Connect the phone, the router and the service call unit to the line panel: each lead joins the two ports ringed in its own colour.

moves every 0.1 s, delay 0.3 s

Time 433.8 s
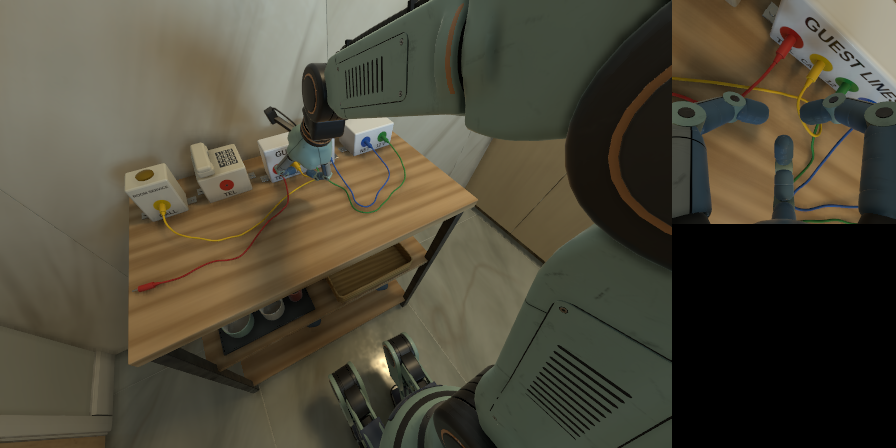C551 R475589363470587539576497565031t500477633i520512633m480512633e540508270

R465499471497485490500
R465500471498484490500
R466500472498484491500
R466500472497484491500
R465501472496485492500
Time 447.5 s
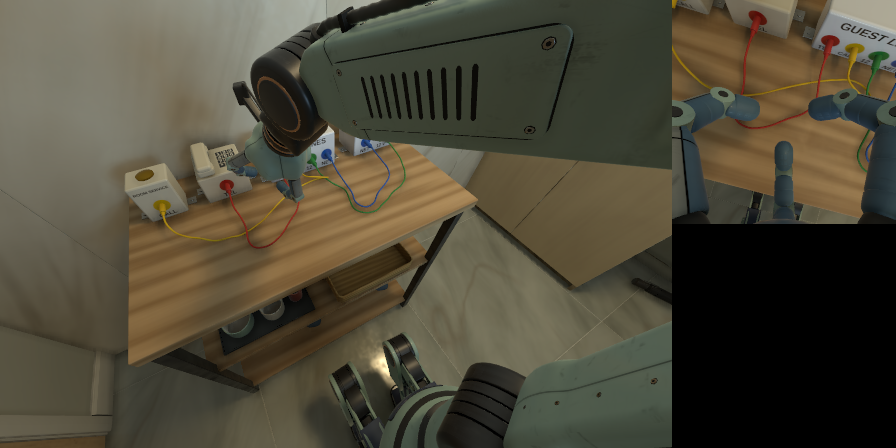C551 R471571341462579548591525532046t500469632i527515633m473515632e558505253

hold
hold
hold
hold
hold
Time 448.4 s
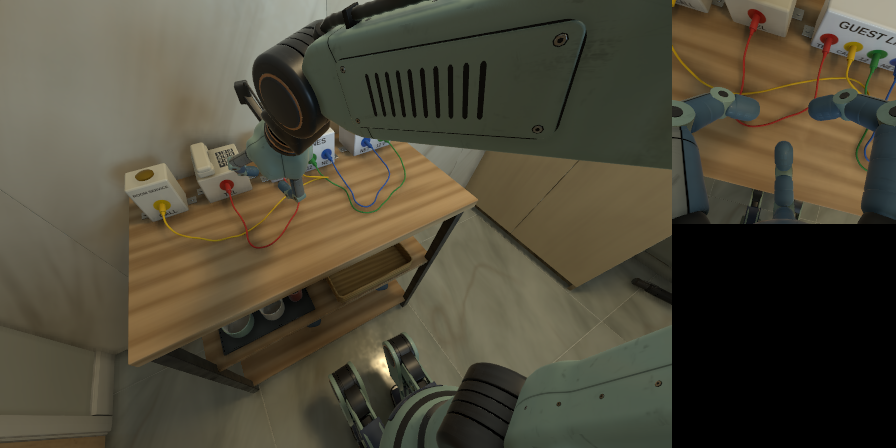C551 R471571341462579548592525532046t500469632i527515633m473515632e558505253

done
